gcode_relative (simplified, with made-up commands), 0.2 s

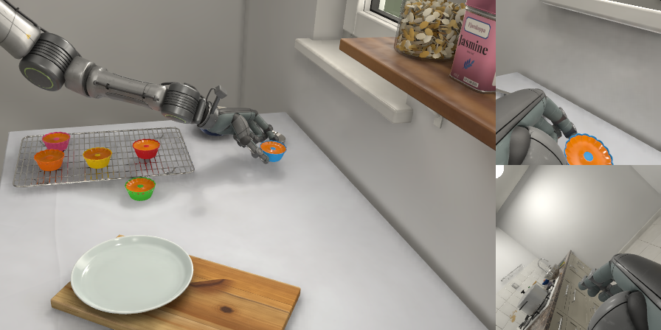R 576 -536 330, 93 35 -7, 35 -94 1, 114, tips 18 -13 147, 25 124 148, 5 125 149, -15 125 145, -33 123 122. L 741 692 49, 75 7 -65, 4 -100 -5, 32, tips 17 -21 148, 19 -88 149, 7 -53 79, -12 -49 70, -26 -49 64. Camera 1208 -381 629, -39 79 -47, 88 46 5

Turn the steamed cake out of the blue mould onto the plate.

T2 G91 G1 X2.9 Y-40.6 Z11.0 A3.0 B0.8 C-3.7 S15.5
